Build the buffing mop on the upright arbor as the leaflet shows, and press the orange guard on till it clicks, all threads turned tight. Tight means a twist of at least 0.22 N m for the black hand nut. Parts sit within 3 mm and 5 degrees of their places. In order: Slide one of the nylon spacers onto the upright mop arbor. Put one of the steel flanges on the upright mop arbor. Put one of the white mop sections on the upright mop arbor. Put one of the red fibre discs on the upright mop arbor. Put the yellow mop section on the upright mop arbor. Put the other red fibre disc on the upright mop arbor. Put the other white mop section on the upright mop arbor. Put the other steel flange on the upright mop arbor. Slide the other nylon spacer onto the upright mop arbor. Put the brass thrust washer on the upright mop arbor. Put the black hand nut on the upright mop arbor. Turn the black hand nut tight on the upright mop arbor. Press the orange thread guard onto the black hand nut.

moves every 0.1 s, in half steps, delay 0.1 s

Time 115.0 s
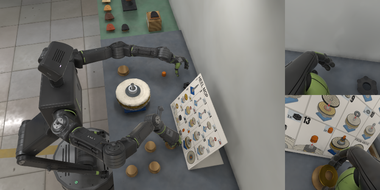C553 R533835421500600500596500471045t515515625i523576625m506574625r490541558l479540553e465761369 L558823537523595479432500427070t515496624i524411625m506411625r490460566l479461560e457791554

R462434544500498500500t501515498i500492499m500494499
R452438561500494500500t501516498r500501499l500501499e498458521
R444446572500494500500t501515498r500501499
R440450575500494500500t501514498m500494498
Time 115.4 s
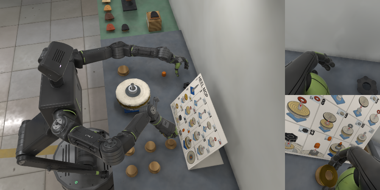C553 R526823429501600500596499473044t515516624i524576625m506574625r490541557l478541552e464754371 L557823537523595479432500427070t515496624i524411625m506411625r490460566l479461560e457791554

R438450574501494503500t501512498i499493499m500495498r500502499
R438448574501494503500t501510499i499494499
R437448576500494500500m500496499
R439448577500494500500
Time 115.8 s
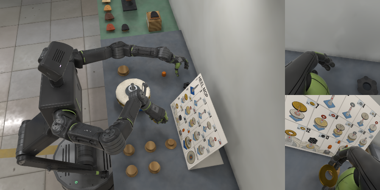C553 R513812445500600500597500477044t515516624i524576625m506574625r490543556l478542551e465746379 L558823537523595479432500427070t515496624i524411625m506411625r490460566l479461560e457791554

R440450575500494500500t501512498i499493499m500495499
R438450574500494500500t501513498e497458559
R438450574500494500500e494458562
R438448574501494503500e491462563
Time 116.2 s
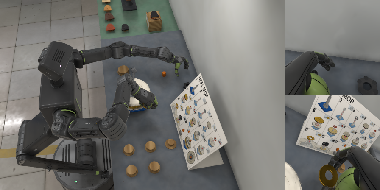C553 R500802461501600500598499481044t515516624i524576625m506574625r490543556l478542551e465737391 L558823537523595479432500427070t515496624i524411625m506411625r490460566l479461560e457791554

R438452574501494503500
R439458572500494500500
R444470568500494500500
R454486555
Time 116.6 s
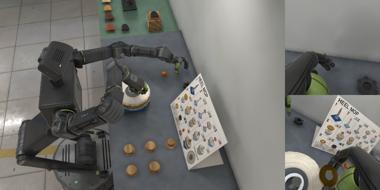C553 R486792478500600500599500485044t515516624i524576625m506574625r490543556l478542551e462730405 L557823537523595479432500427070t515496624i524411625m506411625r490460566l479461560e457791554

R468500538502498501500
R483502516502498501500
hold
hold
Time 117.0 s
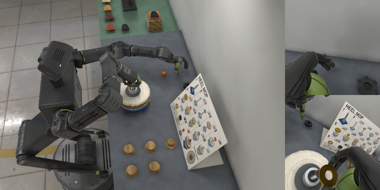C553 R479791487500600500599500487044t515516624i524576625m506574625r490543556l478542551e461728414 L557824537523595479432500427070t515496624i524411625m506411625r490460566l479461560e457791554

hold
hold
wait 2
R500498496
hold
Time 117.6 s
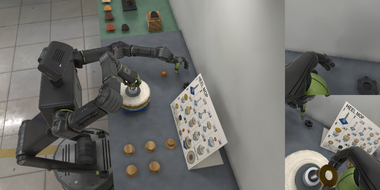C553 R479791487500600500599500488044t515516624i524576625m506574625r490543556l478542551e461728414 L557823537523595479432500427070t515496624i524411625m506411625r490460566l479461560e457791554

hold
R496496498
hold
R499502506501500498500
R504512520502500496500
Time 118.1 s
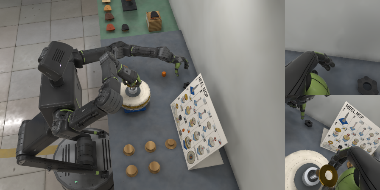C553 R479791486500600500599500488044t515516624i524576625m506574625r490543556l478542551e461728413 L557823537523595479432500427070t515496624i524411625m506411625r490460566l479461560e457791554

R504520522502500496500
R501524516502500496500
R499522506
R498518499
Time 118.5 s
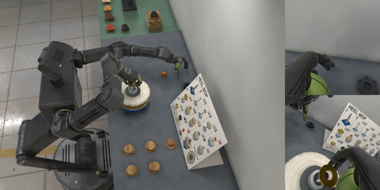C553 R480795490502600501599498488044t515516624i524576625m506574625r490543556l478542551e462729418 L557824537523595479432500427070t515496624i524411625m506411625r490460566l479461560e457791554

R499510497
hold
hold
hold
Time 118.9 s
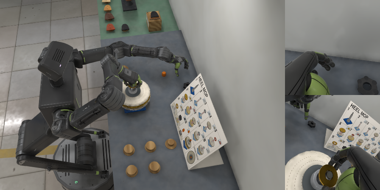C553 R480798491502600501599498488044t515516624i524576625m506574625r490543556l478542551e463731419 L557823537523595479432500427070t515496624i524411625m506411625r490460566l479461560e457791554

R498508499
R499516497
R499522497
R498522499e502504505
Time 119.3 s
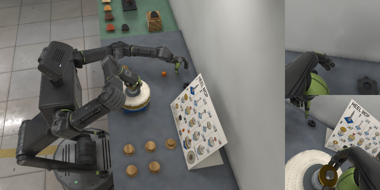C553 R480800491502600501599498488044t515516624i524576625m506574625r490543556l478542551e464731419 L557823537523595479432500427070t515496624i524411625m506411625r490460566l479461560e457791554

R496522498
R497516496
R498508499
R498502499
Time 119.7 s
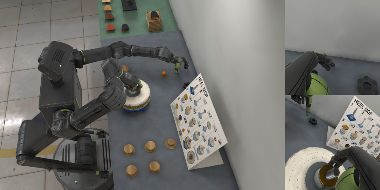C553 R480805491502600501599498488044t515516624i524576625m506574625r490543556l478542551e464732420 L557823537523595479432500427070t515496624i524411625m506411625r490460566l479461560e457791554

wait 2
Rt500506499i499496499m500497499
Rt500499500i500499500m500499500
Rt500498500i500502500m500502500
Rt500496500i500505500m500505500
Rt500495500i500508500m500510500r500499502l500499501
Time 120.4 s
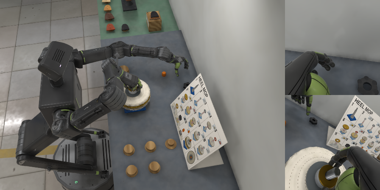C553 R480805491502600501599498488048t515513624i524577625m506575625r490543556l478542551e464733421 L557823537523595479432500427070t515496624i524411625m506411625r490460566l479461560e457791554

Rm500508500r500496504l501498505
Rt500499500i500503500r500499505l500499503
Rr500499503l501499505
R499488497t500499500i500502500m500502500r500501504l500499504
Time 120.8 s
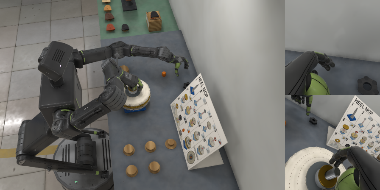C553 R480805491502600501599498488059t515509624i524583625m506583625r490541560l478540555e464733421 L557823537523595479432500427070t515496624i524411625m506411625r490460566l479461560e457791554

R497470496
R496448496r499501503l500499502
R496430494r500500502
R503438472l501500501
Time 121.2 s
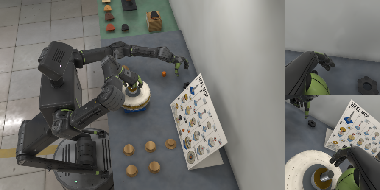C553 R480797490502600501599498488062t515508624i524585625m506585625r490542564l478539559e463730419 L557823537523595479432500427070t515496624i524411625m506411625r490460566l479461560e457791554

R514464436
R522488411r500499501
R527498402
R526504403e490516403
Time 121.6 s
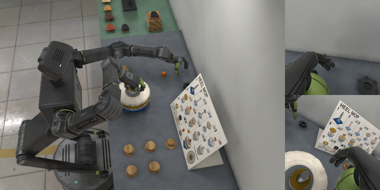C553 R484790476502600502599498488062t515508624i524585625m506585625r490541565l479539559e461729405 L557823537523595479432500427070t515496624i524411625m506411625r490460566l479461560e457791554

R526508403r500500501e485520405
R523510404
R525516405
R525522405
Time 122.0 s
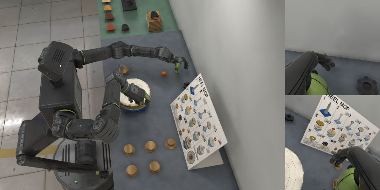C553 R490793455502600502599498488062t515508624i524585625m506585625r490541566l479539559e458734383 L557823537523595479432500427070t515496624i524411625m506411625r490460566l479461560e457791554

R525524405
R522526411e466544420
R522526415
R518522428
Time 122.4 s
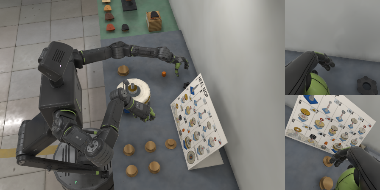C553 R496799435502600502599498488062t515508624i524585625m506585625r490541566l479539559e452744364 L558823537523595479432500427070t515496624i524411625m506411625r490460566l479461560e457791554

R513516448
R508508470
R503502490
R498498499
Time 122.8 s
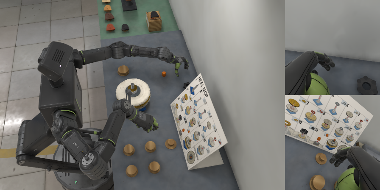C553 R499802425502600502599498488062t515508624i524585625m506585625r490541566l479539559e447751354 L557823537523595479432500427070t515496624i524411625m506411625r490460566l479461560e457791554

hold
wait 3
R498496504
R497496505
hold
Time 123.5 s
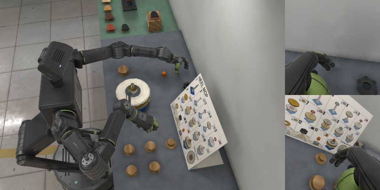C553 R499802425502600502599498488062t515508624i524585625m506585625r490541566l479539559e447752354 L557823537523595479432500427070t515496624i524411625m506411625r490460566l479461560e457791554

hold
hold
L503502486
L510508471
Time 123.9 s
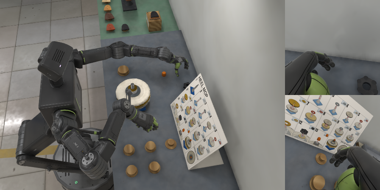C553 R499802426502600502599498488062t515508624i524585625m506585625r490541566l479539559e447751355 L558823537523595479432500426070t515496624i524411625m506411625r490460566l479461560e457791554

L516514454
L518516446
L515514452
L512508468
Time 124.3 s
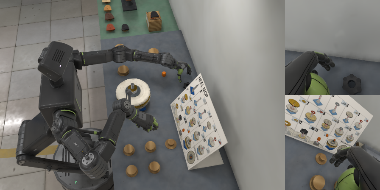C553 R499802425502600502599498488062t515508624i524585625m506585625r490541566l479539559e447751355 L561827526522595479432500427070t515496624i524411625m506411625r490460566l479461560e460792545

L505502485
L499500497
hold
hold
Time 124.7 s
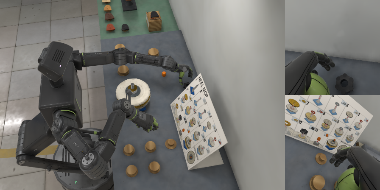C553 R499802425502600502599498488062t515508624i524585625m506585625r490541566l479539559e447751355 L563828523523595479432500427070t515496624i524411625m506411625r490460566l479461560e462791540

L501510498
L503524495500498500500t500498500i500501500
L506536492t500490501i500505501m500504500r500500499l500500499
L506540492t500497500i500504500m500503500r500499500
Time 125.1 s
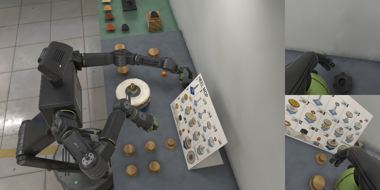C553 R499802425502600502599498488062t515508624i524585625m506585625r490541566l479539559e447751355 L564832522523595479433500426069t515495624i524411625m506411625r490460566l479461560e462792539

L506534492t501489500i500505500m500505499r500500499
L504524496t500502500i500500499m500501500r500500501l501500500
L501512498i500499500
L497502501
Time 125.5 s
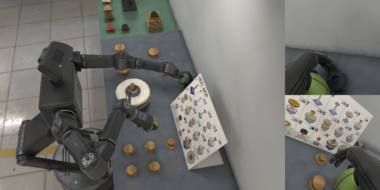C553 R499802425502600502599498488062t515508624i524585625m506585625r490541566l479539559e447751355 L565839521523595479433500426058t515488624i524415625m506415625r490460566l479461559e463794533

Lm500499500
Lt500496500i500505500m500505500
hold
Li500505500m500505500
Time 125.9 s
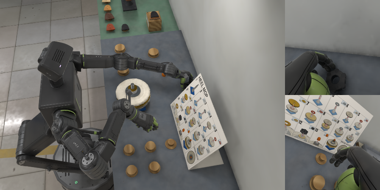C553 R499802425502600502599498488062t515508624i524585625m506585625r490541566l479539559e447751355 L565839521523595479433500426058t515490625i524417625m506417625r490460566l479461559e463795533

Lt500496500i500505500m500505500
Lt500496500i500505500m500505500
Lt500496500i500505500m500505500
Lt500496500i500505500m500505500
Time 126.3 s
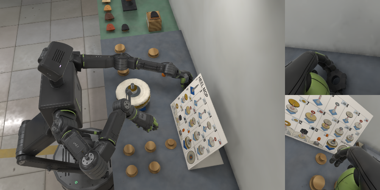C553 R499802425502600502599498488062t515508624i524585625m506585625r490541566l479539559e447751355 L565839521523595479433500426047t515485625i524423625m506423625r490460566l479461559e463795533

Lt500501500i500505500m500500499
Lt500492499i500503500m500504499r500500499
Lt502475495i499510498m500511497r500500497l500499498
Lt504460488i498517496m499518495l500500497
Lt504458486i498519495m499520493r500500497
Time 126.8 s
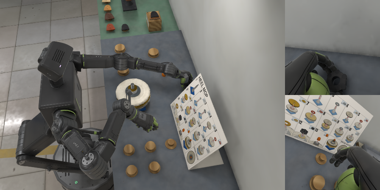C553 R499802425502600502599498488062t515508624i524585625m506585625r490541566l479539559e447751355 L565839521523595479433500426044t515484624i524425626m506425625r490460565l479461559e463795533

Lt504458485i498522494m499523492r500500497l501500498
Lr500500497l501499498
Lt504462487i499520495m499522493r500500497l501499498
Lt503469492i499515497m499517495r500500497l500500498
Lt503470492l500500498
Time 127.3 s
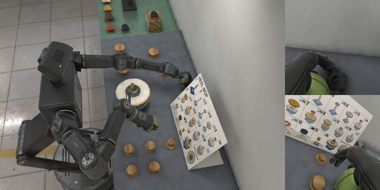C553 R499802425502600502599498488062t515508624i524585625m506585625r490541566l479539559e447751355 L565839521523595479433500426041t515482624i523426625m507425625r490460561l479460555e463795533

L497496501r500499497l500500498
L497480501l500499498
L494460499
L476442495498508499500
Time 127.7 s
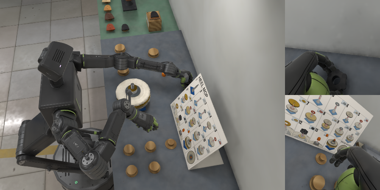C553 R499802425502600502599498488062t515508624i524585625m506585625r490541566l479539559e447751355 L565837520523595479433500426042t515483624i523426625m506425625r490459557l479460552e463794533

L455434491498516499500r499499499l500499499e486494573
L433438486500522500500t502467490i499516496m499518494e475500586
L419446479500528500500t503463488i499518495m499520493r500499499l500499499e469504583
L413450477499532502500t503460486i499520495m499522493r500498499
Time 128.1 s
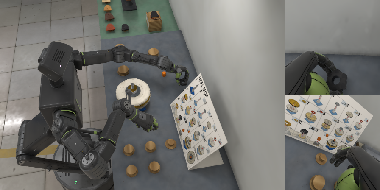C553 R499802426502600502599498488062t515508624i524585625m506585625r490541566l479539559e447751355 L555824517521595477424501435042t515482624i523426625m506425625r490458556l478459551e459793547

L415450478499534502500t504458485i498521494m499523492
L413450477499534502500
L413450477499532502500
L415448478499532502500
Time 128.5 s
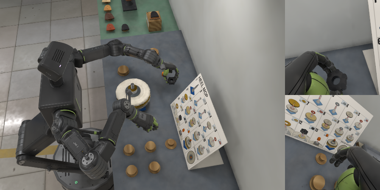C553 R499802425502600502599498488062t515508624i524585625m506585625r490541566l479539559e447751354 L536813512515595473411501455041t515482624i523427625m506425625r490457556l478458551e452794562

L413448477499532502500e476484539
L414448475499534502500e478480534
L414448475499534502500e482480527
L416446476499532502500
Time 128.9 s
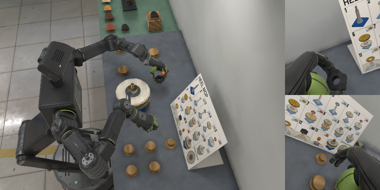C553 R499802426502600502599498488062t515508624i524585625m506585625r490541566l479539559e447751355 L518803507508595470403501478041t515482624i522427625m506425625r490457556l478458551e447791570

L415448478499532502500
L414448475499532502500
L414450475499532502500
L414458475499534502500
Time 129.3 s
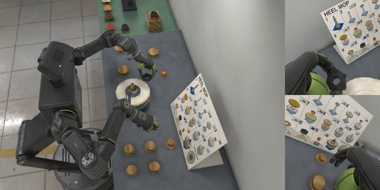C553 R499802426502600502599498488062t515508624i524585625m506585625r490541566l479539559e447751355 L499792501501595469400501501041t515482624i522427625m506425625r490457556l478458551e444787575

L420468478499532502500
L436484481499524502500
L455496487499518502500
L477500493
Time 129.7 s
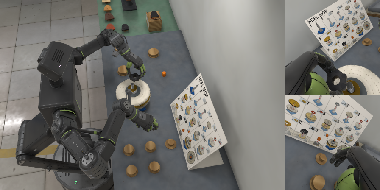C553 R499802426502600502599498488062t515508624i524585625m506585625r490541566l479539559e447751355 L484787497494595470402500521041t515482624i522427625m506425625r490457556l478458551e442785577

L492498498
hold
hold
L494506486502500496500
L488514474501500494500t503458484
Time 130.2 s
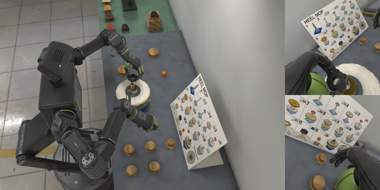C553 R499802426502600502599498488062t515508624i524585625m506585625r490541566l479539559e447751355 L482787496493595470403500523041t515482624i522427625m506425625r490457556l478458551e442786577

L489518477501500494500
L495520488
L497520496
L497516501
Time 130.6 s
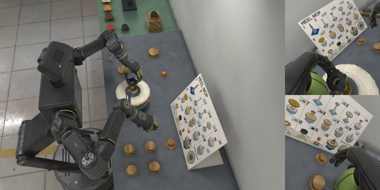C553 R499802425502600502599498488062t515508624i524585625m506585625r490541566l479539559e447751355 L481791492496595471403503523041t514482624i522427625m506425625r490457556l478458551e443788575

hold
hold
hold
L497506501
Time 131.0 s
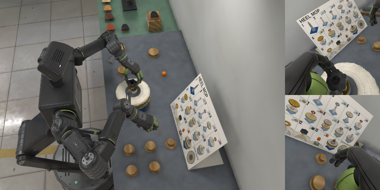C553 R499802426502600502599498488062t515508624i524585625m506585625r490541566l479539559e447751355 L481794492496595470403503523041t514482624i522427625m506425625r490457556l478458551e442789576

L497516501
L497520501
L497516501500502500500
L497508501500506500500
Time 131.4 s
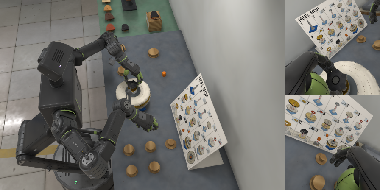C553 R499802426502600502599498488062t515508624i524585625m506585625r490541566l479539559e447751355 L481797492496595470403503523041t514482624i522427625m506425625r490457556l478458551e442791576

L497502501500512500500
L497502501500520500500
L499502502500526500500
L499502502500530500500t503459485i500521494m500524490
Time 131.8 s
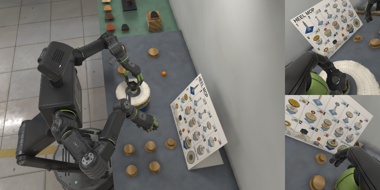C553 R499802425502600502599498488062t515508624i524585625m506585625r490541566l479539559e447751355 L481798492493595471405503532041t515482624i522426625m506425626r490457556l478458551e441792577

L497502501500532500500
L497502501500532500500
L496502500498530499500
L496500500498522499500
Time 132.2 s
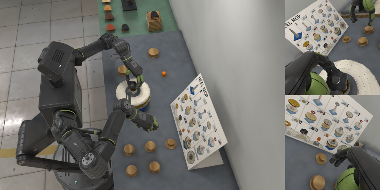C553 R499802425502600502599498488062t515508624i524585625m506585625r490541566l479539559e447751355 L481798492487595473415503552041t515482624i524426625m507425625r490457556l478458551e440794577

L495500502500516500500
hold
hold
hold
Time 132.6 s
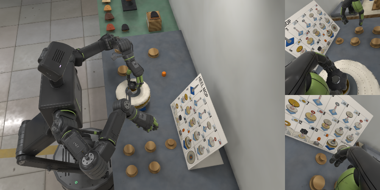C553 R499802425502600502599498488062t515508624i524585625m506585625r490541566l479539559e447751355 L481798492484595475422503562041t515481624i524426625m508424626r490457556l478458551e441795576

L495502502t501479495i499511498m499513496
Lt501500500i500501500m500501500
Lt500502500i500498500m500498500
Lt500504500i500496500m500497500
Lt500508500i500494500m500494500r500501502l500501501
Lt500506500i500494500m499495500r500504503l501503503
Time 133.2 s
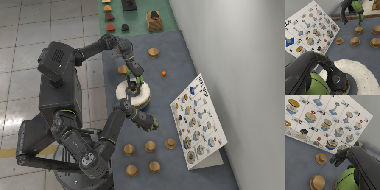C553 R499802425502600502599498488062t515508624i524585625m506585625r490541566l479539559e447751355 L481798492484595475422503562047t515484624i524423626m508421626r490457556l478458551e441795576

Lt500502500r500501505l500501504
Li499501500m499502500r500501503l500501503
L498498499502500496500t500507500i499493500m499494500r500499505l501500506
L499498497507500495500r500501505
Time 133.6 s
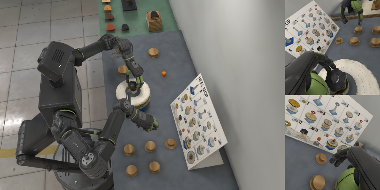C553 R499802426502600502599498488062t515508624i524585625m506585625r490541566l479539559e447751355 L481798492484595475422503562056t515488624i524417626m507417626r490459560l478460554e441795576

L497498496513500493500r500501505
L498498495516500490500r500500502
L499498493517500488500r500500501
L499500493517500488500
